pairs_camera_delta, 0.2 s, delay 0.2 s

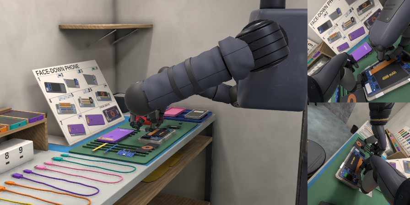R 16 96 1557, -3 99 14, -41 12 -91, 0, tips 17 40 106, 19 51 108, 7 44 67, -10 42 61, -22 41 54. L -43 107 1453, -6 97 23, 91 15 -39, 11, tips 17 -29 106, 18 -65 108, 7 -44 74, -10 -41 66, -21 -39 60. Base. Camera 1291, 0 -98 -20

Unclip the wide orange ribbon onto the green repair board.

R: position x=+0 y=+0 z=-1 grip=+1 thumb thumb_x=+1 thumb_y=+1 thumb_z=-1 index index_x=+0 index_y=-2 index_z=-1 middle middle_x=+0 middle_y=+0 middle_z=+0 ring ring_x=+0 ring_y=+0 ring_z=+0 little little_x=+1 little_y=+0 little_z=-1 | L: position x=+22 y=+4 z=+18 rotation rx=+0.1 ry=-0.6 rz=+0.1 grip=-1 thumb thumb_x=+0 thumb_y=+0 thumb_z=+0 index index_x=+0 index_y=+0 index_z=+0 middle middle_x=+0 middle_y=+0 middle_z=+0 ring ring_x=+0 ring_y=+0 ring_z=+0 little little_x=+0 little_y=+0 little_z=+0 | base forward=+0 left=+0 turn_left=+0.0
